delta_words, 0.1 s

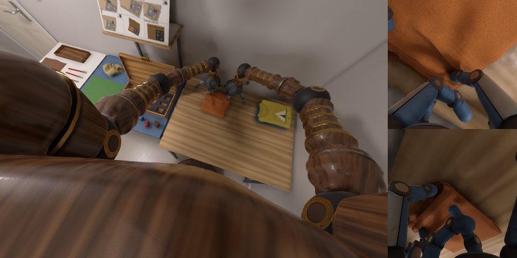R 274 892 616, -12 99 -1, -42 -6 -90, 38, tips 0 -55 179, 140 0 161, 0 3 174, 26 0 113. L 144 909 673, 7 100 -7, -42 -3 -91, 35, tips 0 6 176, -26 0 114, 0 -49 179, -141 0 161. Base. Head 18 69. Camera 932, 0 93 36, 100 0 0

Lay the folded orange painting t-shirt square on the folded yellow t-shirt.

R left 1 down 5 tipaway 0 close 1t500500500i500500500m500500499r500500501 L right 0 open 1t500501501i500500500m500500500r500500500 B500500500 E500500
